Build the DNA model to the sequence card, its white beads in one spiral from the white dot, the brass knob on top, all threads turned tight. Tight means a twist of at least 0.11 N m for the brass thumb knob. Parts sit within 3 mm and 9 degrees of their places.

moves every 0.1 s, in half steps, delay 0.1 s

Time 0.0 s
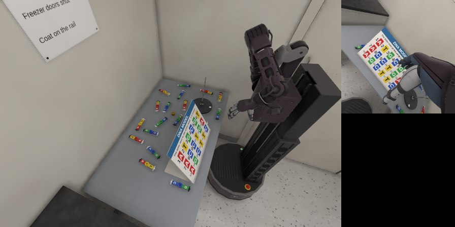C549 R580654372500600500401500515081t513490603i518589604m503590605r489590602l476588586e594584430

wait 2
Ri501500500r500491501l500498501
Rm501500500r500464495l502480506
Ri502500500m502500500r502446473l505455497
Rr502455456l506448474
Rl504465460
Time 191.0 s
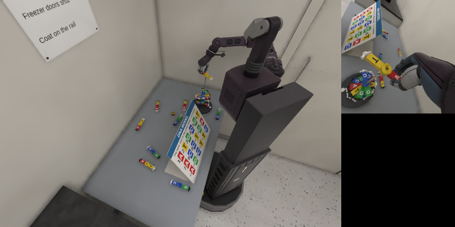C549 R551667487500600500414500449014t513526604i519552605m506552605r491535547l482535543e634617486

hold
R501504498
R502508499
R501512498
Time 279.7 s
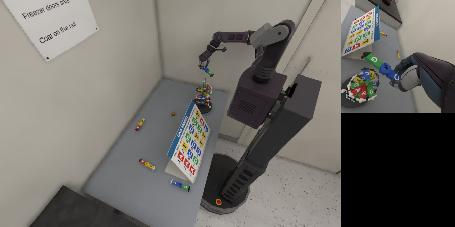C549 R552658487499600500414499448014t514525604i519551605m505551605r491536547l482535543e635615489

Rt501517494m500493497
hold
hold
R500516497
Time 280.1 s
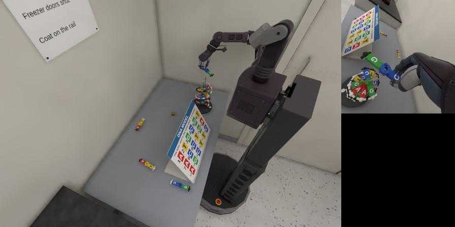C549 R552658487499600500414500448014t514525604i519551605m505551605r491536547l482535543e635615489

R499534499
R499544499
R499542499
R499528496
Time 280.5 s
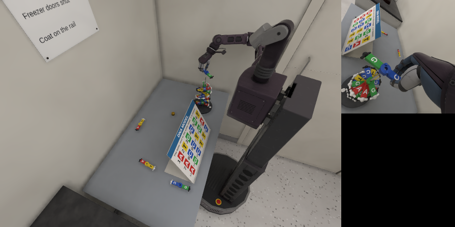C549 R552664487500600500414500448014t513525604i519551605m505551605r491536547l482535543e635617490

hold
hold
hold
Rt500517494
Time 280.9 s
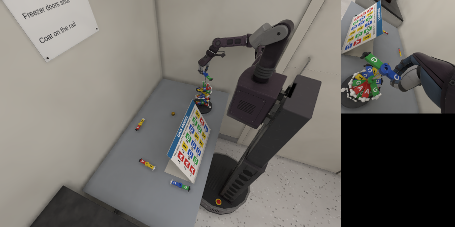C549 R552667487500600500414500448014t513525604i519551605m505551605r491536547l482535543e635618490

R499500499500498500500
R496502501500496500500
R496506501500494500500
R497508500
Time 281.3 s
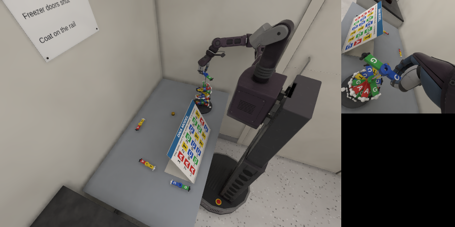C549 R551668488499600500416499446014t512525604i519551605m505551605r491536547l482535543e634618490

R499510499
R499514499
R500516497
R500518497
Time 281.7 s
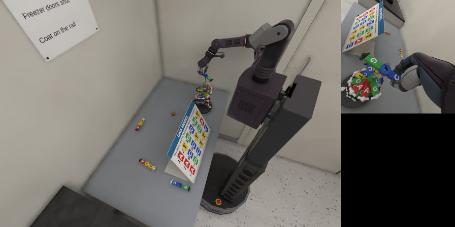C549 R551670488499600500416499446014t512525604i519551605m505551605r491536547l482535543e634618490

R500520497
R499520499
R499516499
hold
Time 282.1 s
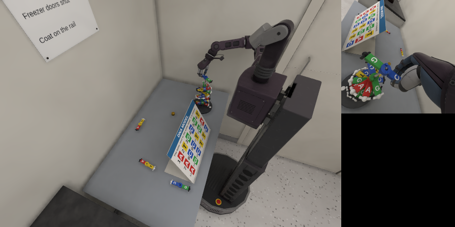C549 R551674488499600500416499446014t512525604i519551605m505552605r491536547l482535543e633619490

R500502497
hold
hold
R499500499500504500500
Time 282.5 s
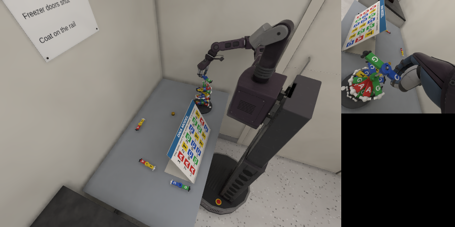C549 R551675487499600500416499446014t512525604i519551605m505552605r491536547l482535543e633620490

R497500497500508500500
R499500496
R501500496
R503500497501500499500t502517495m499492497
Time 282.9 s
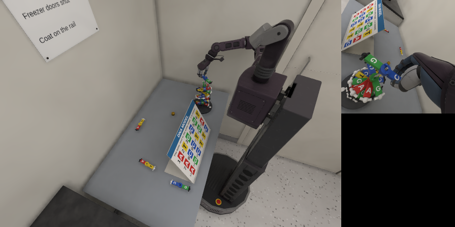C549 R551675487499600500414499449014t512525604i519551605m505552605r491536547l482535543e634620490

hold
R501500499
R500500500
R499500501
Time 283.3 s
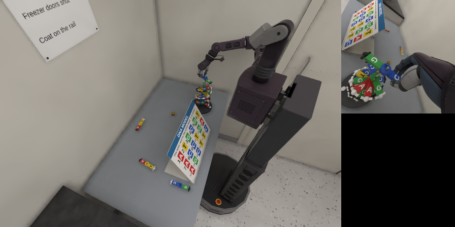C549 R552675488500600500414500449014t513525604i519551605m504551605r491536547l482535543e634620490

hold
R496500499
hold
hold
R500500497
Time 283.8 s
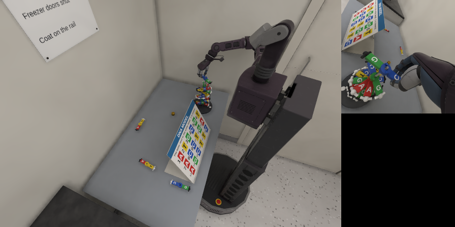C549 R551675488500600500414500449014t513525604i519551605m504551605r491536547l482535543e633620490

R500502497
R500504497
hold
hold
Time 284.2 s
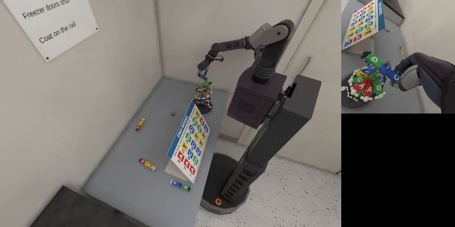C549 R551676488500600500414500449014t513525604i519551605m504551605r491536547l482535543e634620490

hold
R497514497500498500500
R497530497500496500500
R497538497
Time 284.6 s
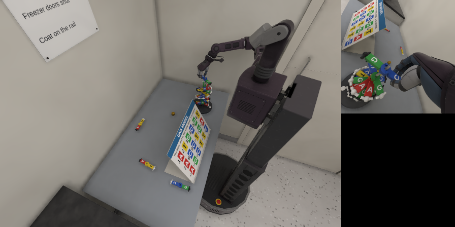C549 R551678487500600500414500448014t513525604i519551605m504551605r491536547l482535543e633620490

R500538497
R500536497e493504501
R500536497e493504504
R499528499e494506503
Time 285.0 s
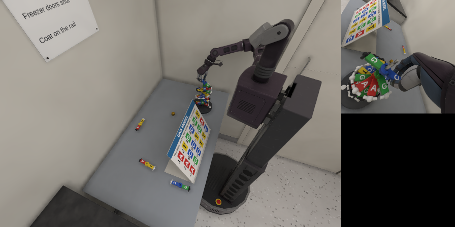C549 R551685487500600500415500447014t513525604i519551605m504551605r491536547l482535543e632622491

R499520499e497506503
hold
hold
hold
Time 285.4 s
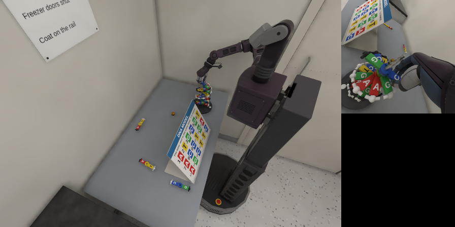C549 R551689487500600500415500447014t513525604i519551605m504551605r491536547l482535543e630622491

Rt500517494i499489496
Rt500511497i500493498m500495498
Rt500503500i500498500m500499500
Rt500498500i499502500m500501500
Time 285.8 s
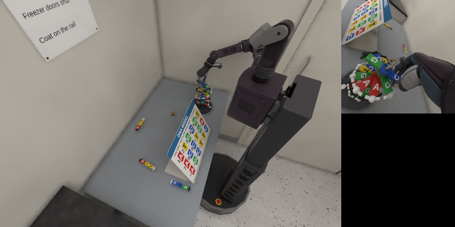C549 R551689487500600500415500447015t512524604i520551605m504551605r491536547l482535543e630622491

Rt500497500i500504500m500504500
Rt500494500i500508500m500508500r500500501l500500501
Rt500493500i500508500m500509500l501498502
Rt500497500m501506500r500498505l500499502
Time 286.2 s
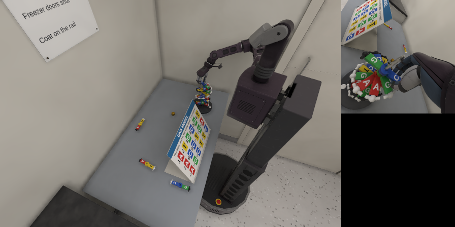C549 R551689487500600500415500447025t512520605i520557606m504557606r491536548l481535543e630622491

Ri500502500r500499503l501498504
Rm501500500r501497504l500499504
Rr501498503l500500503
R500492497r500499503l500500502
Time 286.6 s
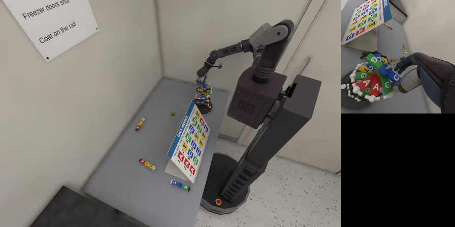C549 R551689487500600500415500447031t512518604i520560606m505561606r492533552l482533548e630622491

R499470499
R493446507r500501502l501500502
R480430531
R468428550
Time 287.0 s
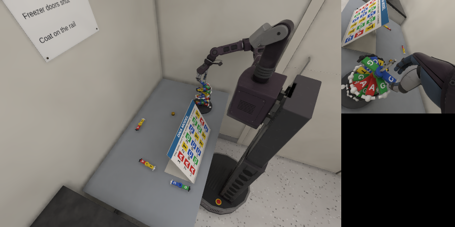C549 R550682489500600500415500447030t513518604i520560606m505561606r492533555l482533550e631621491

R462442553
R468462542
R483480522
hold
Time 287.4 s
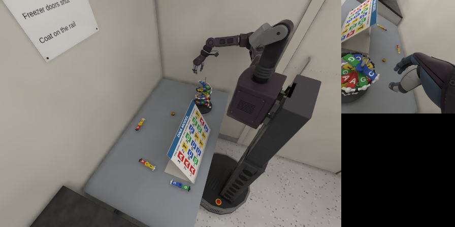C549 R544671499500600500415500447030t513518604i520560606m505561606r492534555l482533550e624618493

hold
hold
hold
B501500505
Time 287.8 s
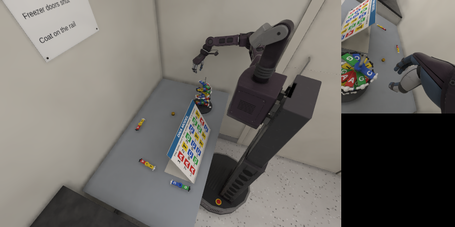C549 R544671499500600500415500447030t513518604i520560606m505561606r492534555l482533550e624618493

B505500516
B510500531
B514500544
B517500556
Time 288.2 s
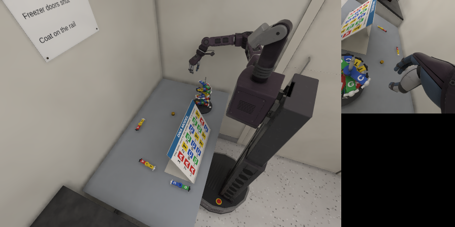C549 R534671497500600500418500442030t513518604i520560606m505561606r492534555l482533550e617618495

B520500565
B522501572
B523501575
B523501572
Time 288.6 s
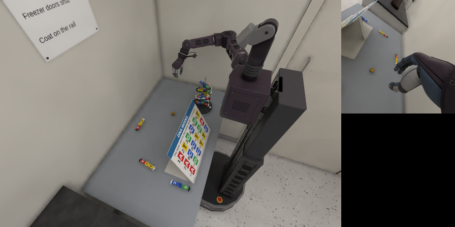C549 R504671487500600500432500427030t513518604i520560606m505561606r492534555l482533550e587618501

B521501568
B519501563
B516500553
B513500541
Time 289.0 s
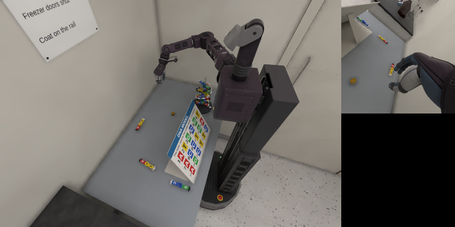C549 R476671471500600500447500415030t513518604i520560606m505561606r492534555l482533550e554618501

B508500527
B504500512
hold
hold
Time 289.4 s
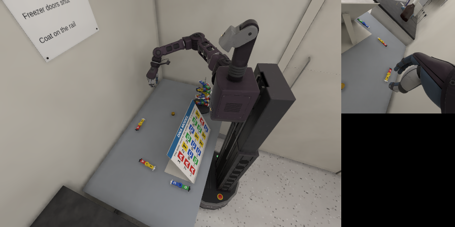C549 R467671464500600500453500412030t513518604i520560606m505561606r492534555l482533550e540618499

hold
hold
R492510494500508500500
R487520489500518500500
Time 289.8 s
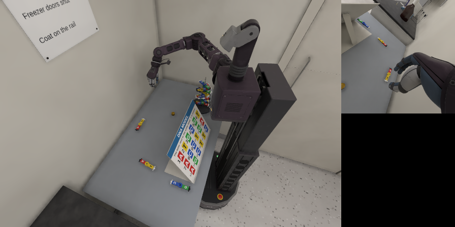C549 R467671465500600500453500412030t513518604i520560606m505561606r492534555l482533550e540618499

R479534482500530500500
R472542480500536500500
R468546477500538500500
R468548477500540500500
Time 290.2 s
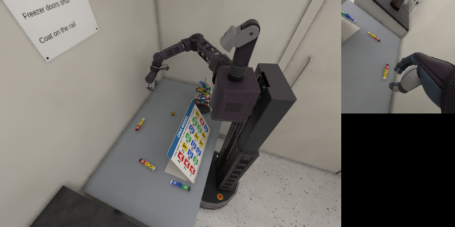C549 R462679462501600500435500424030t513518604i520560606m505561606r492534555l482533550e538619499

R468546477502540501500
R470548477502540501500e465494484
R470546477500540502500
R470546477500540502500
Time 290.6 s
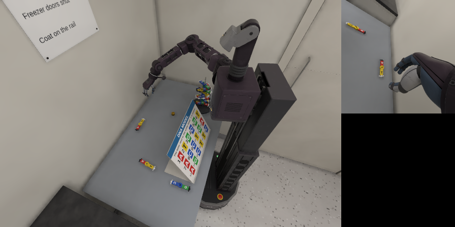C549 R456688458501600501417501444030t513518604i520560606m505561606r492534555l482533550e531620496

R468546479500540502500e462522480
R468548479500540502500
R468548479500542500500
R468546477500542502500
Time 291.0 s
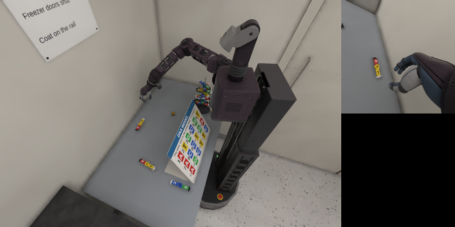C549 R449698453501600500405500468030t513518604i520560606m505561606r492534555l482533550e523623492

R468546477500542502500
R468546477502540501500
R468546479502540501500
R468548479500542502500
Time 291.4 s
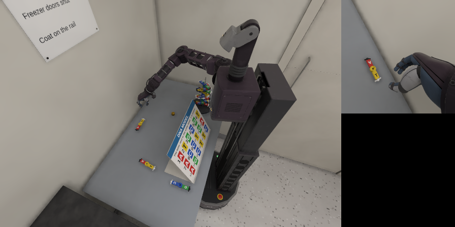C549 R443707449501600500400501496030t513518604i520560606m505561606r492534555l482533550e516632486

R468552479500542502500
R468556479500540502500
R470566478502540500500
R472576480502536500500e466554430
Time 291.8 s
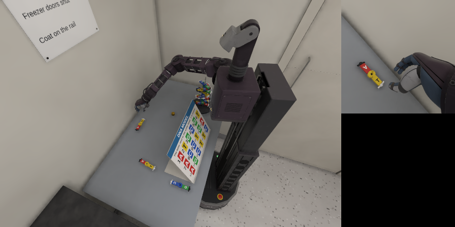C549 R436718445500600500403500523030t513518604i520560606m505561606r492534555l482533550e509642476

R484574485502524501500e477548440
R494564493
R502538500
R502514501500500500500
